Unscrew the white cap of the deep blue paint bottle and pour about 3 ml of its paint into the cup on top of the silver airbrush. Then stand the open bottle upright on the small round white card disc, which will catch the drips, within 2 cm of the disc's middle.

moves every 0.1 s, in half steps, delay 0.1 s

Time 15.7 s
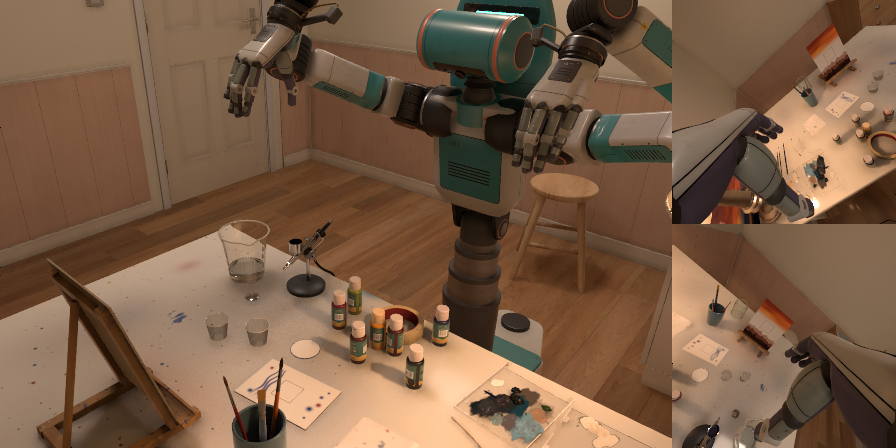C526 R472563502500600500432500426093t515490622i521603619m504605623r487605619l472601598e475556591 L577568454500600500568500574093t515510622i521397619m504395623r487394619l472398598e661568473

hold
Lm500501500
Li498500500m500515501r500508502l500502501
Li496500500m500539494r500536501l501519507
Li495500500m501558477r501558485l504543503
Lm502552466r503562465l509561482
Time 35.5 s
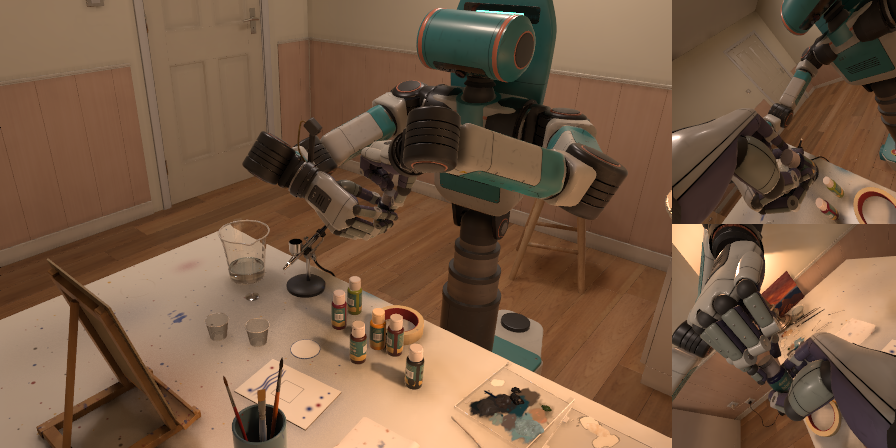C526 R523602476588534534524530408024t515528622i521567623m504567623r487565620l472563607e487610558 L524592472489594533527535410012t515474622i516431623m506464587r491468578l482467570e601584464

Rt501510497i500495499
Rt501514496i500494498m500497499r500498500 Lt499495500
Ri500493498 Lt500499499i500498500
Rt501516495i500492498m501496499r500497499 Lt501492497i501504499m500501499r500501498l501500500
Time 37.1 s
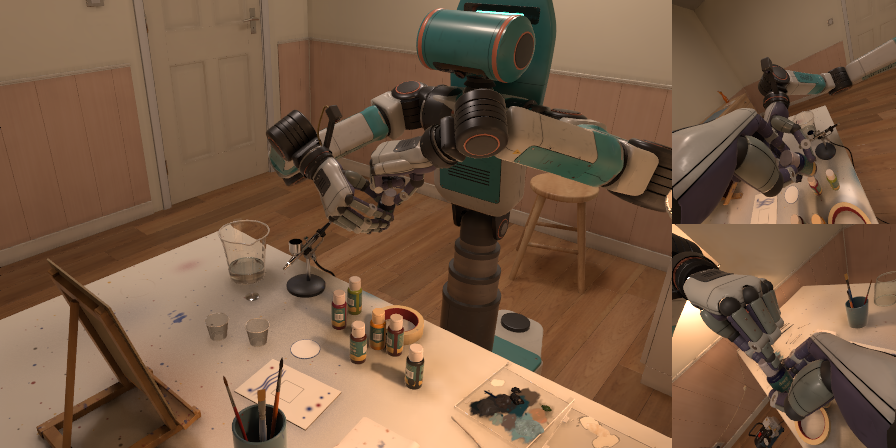C526 R523602476588547499485526405022t516529622i521566623m504566623r487565620l472563607e478614573 L524593472489594533593521470001t514469622i516437622m507468575r492472568l484470559e626579461

R502496504495534512500i499492498m500496498 L500496502509418472500
R502500504496532510500t501518494 L500500502509418472500
R502498504496532510500r501496499 L500498500509418472500m500499498r500500497e495438518
R504498504495534512500t502519493 L500496502509418472500
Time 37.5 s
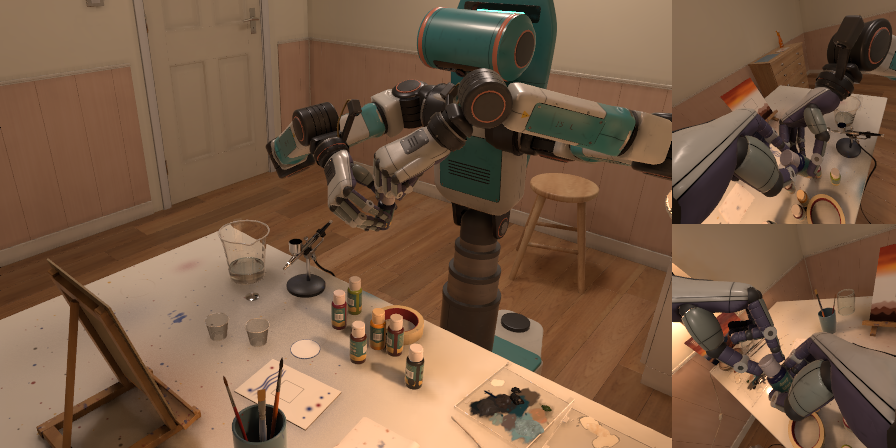C526 R523602476581554475459520411022t516529622i520566623m504567623r487565620l472563607e474612580 L524592472489594533595500532001t514469621i516437622m507468572r492472566l483469557e633568464

R504498504497534512500t502520493i500491499m500495499e492484508 L500496500509418470500
R504498504497534512500t502521492i500491498 L500496500509418470500
R504498504495534512500 L500496500507418470500
R504500502495534512500t501518494 L500498500507420470500t506481494r500499498e435446529
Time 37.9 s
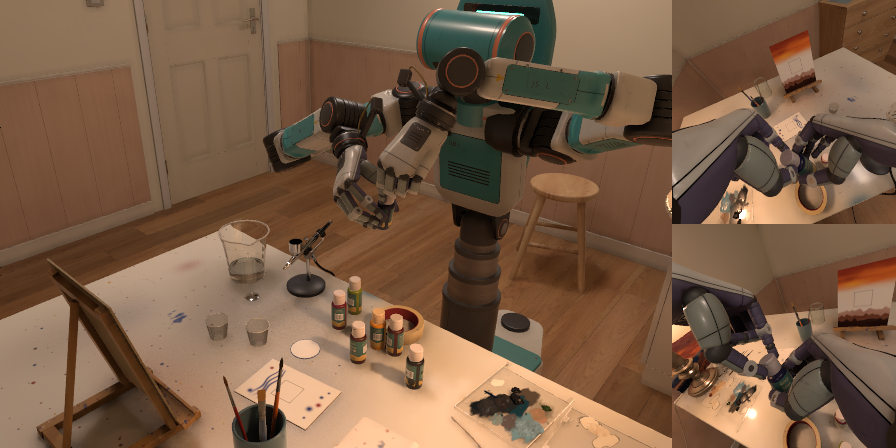C526 R523602476566560454436513424022t516530622i520567623m504567623r488565620l472563608e473609581 L524592472488593534556478580001t514469621i516437622m507467570r492472565l483469557e626555468

R504500502497534512500t501516494i500491498 L500498500509420470500
R506498502497532512500t501517494 L500496500509418470500
R506498502495532512500t501518493 L500496500507422470500e424468533
R504498502496526508500i500490498 L500498500507436476500
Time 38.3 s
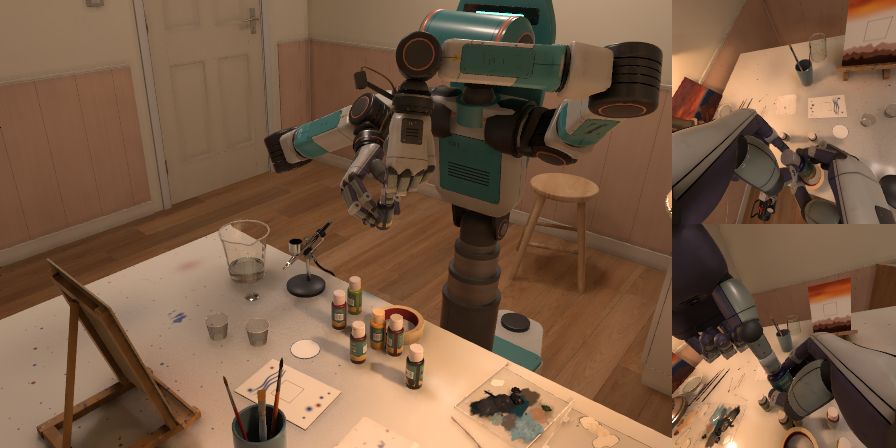C526 R523602476546563438418504443022t517530622i520567623m504567623r488564620l472563607e474608576 L524592472488593534493465593002t516469622i516437622m507467570r492471564l483469557e611546474

R504498502498518506500t500519493 L500498502505454482500
R502498500500510504500i500489498 L500498500502476490500
L500494498
L502484496
